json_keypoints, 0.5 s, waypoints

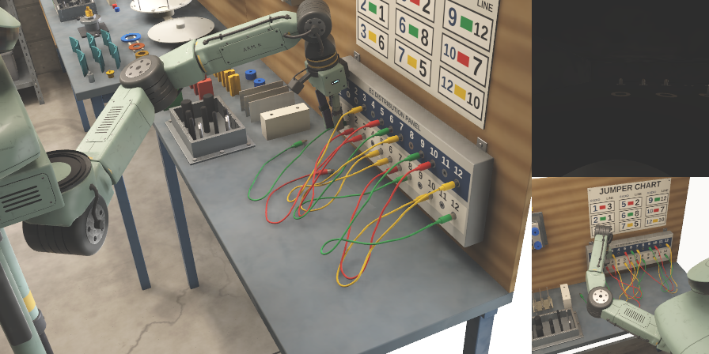R 836 99 121, 17 -1 -98, -8 -100 0, 11. Base. Camera 177 -955 829, 34 75 -56, 88 -46 -9
{"arm": {"points": [815.6, 100.1, 239.0, 837.5, 114.3, 120.9, 835.1, 83.8, 120.8]}, "base": [0.0, 0.0, 0.000]}

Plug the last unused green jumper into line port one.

{"arm": {"points": [813.1, 100.2, 239.9, 835.8, 121.6, 121.8, 832.3, 76.2, 121.7]}, "base": [-0.4, 0.0, 0.000]}
